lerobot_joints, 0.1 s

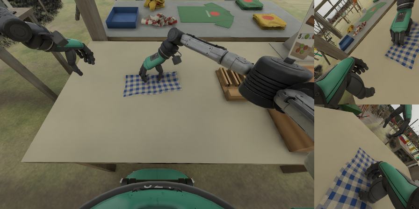R joints 81 13 -80 52 107 -66 -67, 578 25 15, 1 0 -100, -11 99 0, 53, tips 15 13 124, 21 81 125, 4 81 125, -13 80 122, -27 82 111. L joints 69 73 -58 110 72 -61 19, 531 288 129, 0 0 -100, -95 31 0, 56, tips 15 -11 124, 21 -82 125, 4 -82 125, -13 -83 122, -28 -85 109. Torso joints 233. Base. Head 0 49. Camera 135 0 451, 55 0 -83, 0 -100 0
{"right_j1.pos": 80.9, "right_j2.pos": 12.8, "right_j3.pos": -80.0, "right_j4.pos": 51.7, "right_j5.pos": 106.9, "right_j6.pos": -66.2, "right_j7.pos": -66.9, "right_grip.pos": 55, "right_thumb_x.pos": 14.8, "right_thumb_y.pos": 13.2, "right_thumb_z.pos": 124.2, "right_index_x.pos": 21.2, "right_index_y.pos": 80.8, "right_index_z.pos": 125.4, "right_middle_x.pos": 4.0, "right_middle_y.pos": 80.6, "right_middle_z.pos": 125.1, "right_ring_x.pos": -12.9, "right_ring_y.pos": 79.5, "right_ring_z.pos": 121.5, "right_little_x.pos": -26.6, "right_little_y.pos": 82.4, "right_little_z.pos": 111.0, "left_j1.pos": 68.8, "left_j2.pos": 73.4, "left_j3.pos": -58.2, "left_j4.pos": 110.4, "left_j5.pos": 72.4, "left_j6.pos": -61.0, "left_j7.pos": 18.9, "left_grip.pos": 58, "left_thumb_x.pos": 14.6, "left_thumb_y.pos": -11.3, "left_thumb_z.pos": 124.4, "left_index_x.pos": 21.3, "left_index_y.pos": -82.3, "left_index_z.pos": 125.1, "left_middle_x.pos": 4.3, "left_middle_y.pos": -82.3, "left_middle_z.pos": 125.3, "left_ring_x.pos": -12.7, "left_ring_y.pos": -82.8, "left_ring_z.pos": 122.0, "left_little_x.pos": -27.8, "left_little_y.pos": -85.3, "left_little_z.pos": 109.2, "t1.pos": 233.1, "forward.pos": 0.0, "left.pos": 0.0, "turn_left.pos": 0.0, "pan.pos": 0.0, "tilt.pos": 48.6}

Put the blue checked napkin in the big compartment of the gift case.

{"right_j1.pos": 80.8, "right_j2.pos": 12.6, "right_j3.pos": -80.2, "right_j4.pos": 51.3, "right_j5.pos": 106.8, "right_j6.pos": -66.3, "right_j7.pos": -66.9, "right_grip.pos": 46, "right_thumb_x.pos": 14.8, "right_thumb_y.pos": 17.2, "right_thumb_z.pos": 124.2, "right_index_x.pos": 21.2, "right_index_y.pos": 75.8, "right_index_z.pos": 125.4, "right_middle_x.pos": 4.0, "right_middle_y.pos": 75.6, "right_middle_z.pos": 125.1, "right_ring_x.pos": -12.9, "right_ring_y.pos": 74.5, "right_ring_z.pos": 121.5, "right_little_x.pos": -27.6, "right_little_y.pos": 90.4, "right_little_z.pos": 109.0, "left_j1.pos": 68.9, "left_j2.pos": 73.4, "left_j3.pos": -58.2, "left_j4.pos": 110.3, "left_j5.pos": 72.4, "left_j6.pos": -61.1, "left_j7.pos": 18.8, "left_grip.pos": 59, "left_thumb_x.pos": 14.7, "left_thumb_y.pos": -11.1, "left_thumb_z.pos": 124.4, "left_index_x.pos": 21.3, "left_index_y.pos": -81.8, "left_index_z.pos": 125.1, "left_middle_x.pos": 4.3, "left_middle_y.pos": -82.5, "left_middle_z.pos": 125.3, "left_ring_x.pos": -12.6, "left_ring_y.pos": -82.2, "left_ring_z.pos": 122.0, "left_little_x.pos": -27.7, "left_little_y.pos": -85.3, "left_little_z.pos": 109.2, "t1.pos": 233.0, "forward.pos": 0.0, "left.pos": 0.0, "turn_left.pos": 0.0, "pan.pos": -0.1, "tilt.pos": 48.6}
